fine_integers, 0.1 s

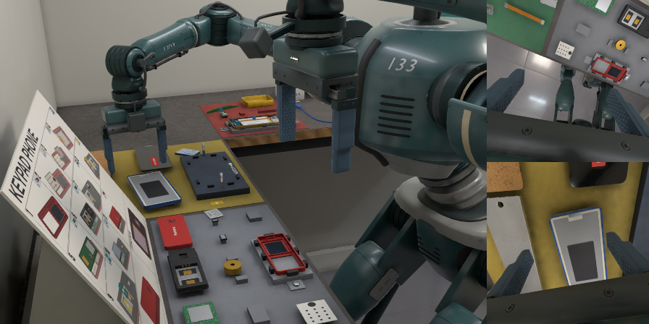R 455 -344 59, -1 1 -100, -100 2 1, 98. L 367 197 248, 0 0 -100, 0 -100 0, 110. Base. Camera 699 734 475, -38 -85 -37, -91 42 -3
45532,-34400,5935,22006,-22409,-159,9800,36686,19735,24795,31416,12,3,11000,0,0,0

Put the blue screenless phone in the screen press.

45531,-34399,5535,22002,-22424,-149,9800,36680,19738,24802,31413,13,1,11000,-3,0,0
